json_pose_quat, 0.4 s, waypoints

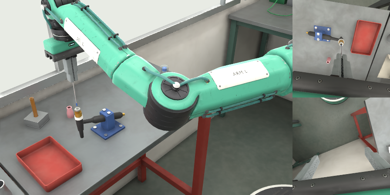R 578 1 310, 0 0 -100, 0 100 0, 110. L 453 746 252, 1 0 -100, -18 98 0, 2. Camera -323 984 698, 71 -44 -55, -54 -84 -2
{"right": {"position": [0.578, 0.001, 0.310], "rotation": [0.001, 0.000, -1.000, 0.001], "gripper": 0.110}, "left": {"position": [0.453, 0.746, 0.252], "rotation": [0.003, -0.093, 0.996, 0.001], "gripper": 0.002}}

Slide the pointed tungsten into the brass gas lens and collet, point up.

{"right": {"position": [0.578, 0.002, 0.310], "rotation": [0.001, 0.000, -1.000, 0.000]}, "left": {"position": [0.453, 0.747, 0.242], "rotation": [0.003, -0.095, 0.995, 0.001], "gripper": 0.000}}
